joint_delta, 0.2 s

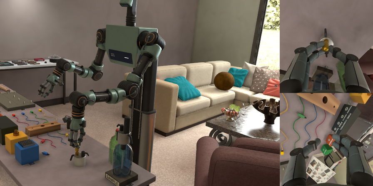R joints -9 25 124 15 -77 -13, 491 -322 214, 58 -5 -81, 73 46 50, 30, tips 0 -24 146, 12 23 147, -12 23 147. L joints 32 2 63 3 -95 24, 580 246 109, -1 -3 -100, -91 -41 2, 7, tips 0 13 145, 12 -13 146, -12 -10 147. Torso joints 917. Base. Camera 1235 1315 720, -68 -68 -26, -72 69 7

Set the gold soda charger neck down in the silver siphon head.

R500500500500501500501t500500500i500501500m500501500 L500500501500500500499t500505499i500497499m500498500 B500500500
